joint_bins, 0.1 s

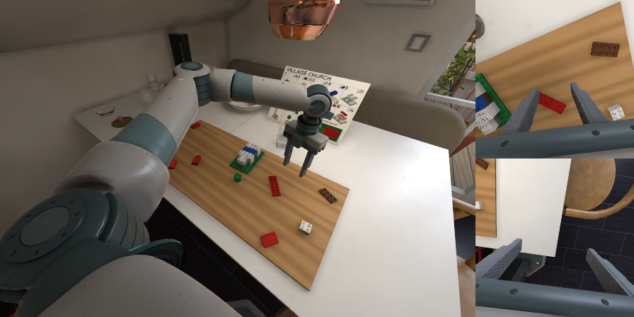R joints 136 60 -106 125 -58 98 -116, 420 -311 331, 0 0 -100, 0 -100 0, 128. L joints 94 36 -96 101 92 -86 53, 607 173 96, -1 1 -100, -22 -98 -1, 63. Torso joints 595. Base. Head 38 43. Camera 120 51 575, 57 45 -69, 62 -78 0

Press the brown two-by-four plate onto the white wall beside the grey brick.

128 128 128 128 128 128 128 255 126 117 129 120 127 129 123 129 128 128 128 128 128 128
